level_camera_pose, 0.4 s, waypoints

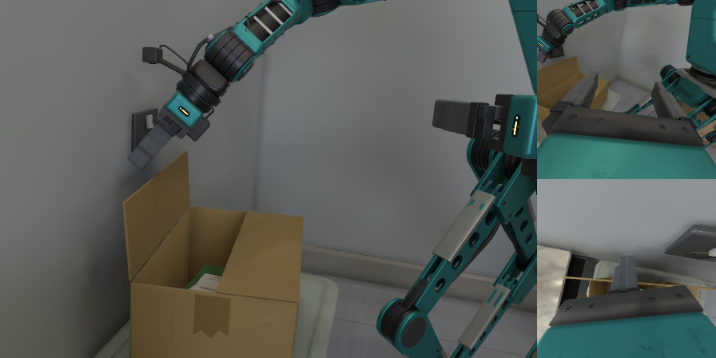R -184 191 731, -61 78 -8, -13 0 99, 0. L 236 55 502, -16 7 98, 99 -2 16, 94. Camera 811, 2 27 96, 100 -9 0
R454548433439578492487500599000 L559514376484507598599498516094

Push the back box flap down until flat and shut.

R460555432438578492488500599000
